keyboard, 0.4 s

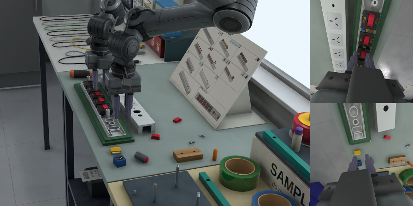R -62 666 1273, -1 100 0, 94 0 34, 25. L -152 706 1547, 0 100 0, -95 0 -32, 25. Base. Camera 786, 2 44 90, 100 -5 0

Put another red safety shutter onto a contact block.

L> d99 r4 s35 e24 z9
